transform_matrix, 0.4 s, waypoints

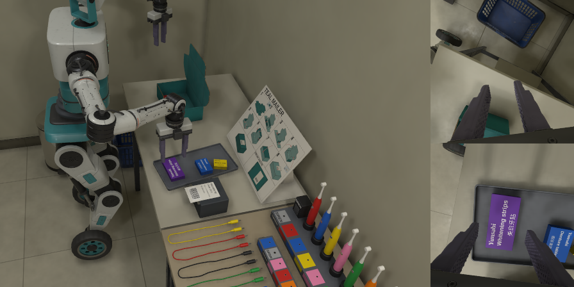R 362 -394 886, 0 0 -100, 98 19 0, 77. L 408 324 1011, 0 0 -100, 78 62 0, 39. Base. Camera 138 -1569 1997, 24 72 -65, 97 -24 9
right matrix: -0.194 0.981 0.002 0.362 0.981 0.194 0.002 -0.394 0.002 0.003 -1.000 0.886; gripper: 0.077
left matrix: -0.621 0.784 -0.001 0.408 0.784 0.621 0.003 0.324 0.003 0.001 -1.000 1.011; gripper: 0.039
base: 0.000 0.000 0.000

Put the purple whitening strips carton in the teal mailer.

right matrix: -0.194 0.981 0.002 0.362 0.981 0.194 0.002 -0.394 0.002 0.002 -1.000 0.884; gripper: 0.072
left matrix: -0.621 0.784 -0.002 0.408 0.784 0.621 0.003 0.323 0.004 0.001 -1.000 1.011
